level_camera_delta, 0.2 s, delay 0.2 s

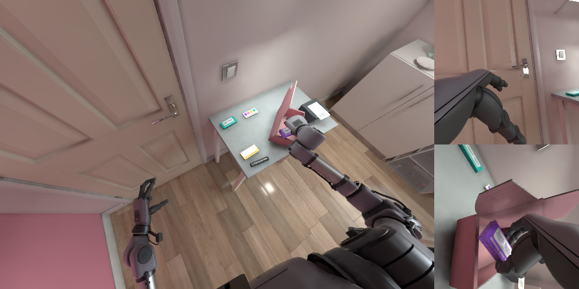R 397 658 402, 47 85 25, -40 -5 91, 43, tips 15 17 124, 23 76 126, 5 75 125, -12 42 56, -28 39 51. L -257 670 89, 29 62 73, 44 59 -67, 96, tips 15 12 123, 26 -105 124, 5 -106 125, -11 -40 66, -27 -38 60. Base. Camera 782, 0 90 43, 100 0 0

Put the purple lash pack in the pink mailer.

R512514551499504503485t501511498i500495499m500493498r500500500l500500501 L500500500t500500500i500500500m500500500r500500500l500500500 B500500500
